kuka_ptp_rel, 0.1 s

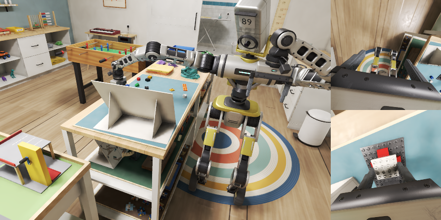R joints 120 60 113 57 46 61 -6, 128 -747 59, 0 0 -100, -100 10 0, 63. L joints 107 21 -70 91 -72 115 -104, 398 67 347, 0 0 -100, 0 -100 0, 110. Torso joints 353. Base. Camera 1193 -65 667, -82 -27 -50, -34 94 5

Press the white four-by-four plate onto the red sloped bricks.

R: GRIP(52.9)
